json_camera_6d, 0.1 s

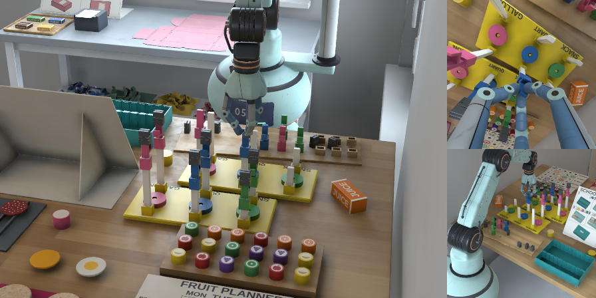R 49 -43 1593, -1 89 45, 97 12 -21, 8, tips 0 -12 146, 11 6 146, -10 6 146. Base. Camera 862, 1 -89 -46
{"arm": {"position": [0.049, -0.043, 1.593], "rotation": [0.239, -0.435, 0.868, 0.971, 0.118, -0.209], "gripper": 0.008, "thumb": [0.000, -0.012, 0.146], "index": [0.011, 0.006, 0.146], "middle": [-0.010, 0.006, 0.146]}, "base": [0.000, 0.000, 0.000]}

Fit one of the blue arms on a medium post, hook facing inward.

{"arm": {"position": [0.049, -0.043, 1.592], "rotation": [0.239, -0.435, 0.868, 0.971, 0.118, -0.209], "gripper": 0.018, "thumb": [0.000, -0.019, 0.146], "index": [0.017, 0.010, 0.146], "middle": [-0.017, 0.010, 0.146]}, "base": [0.000, 0.000, 0.000]}
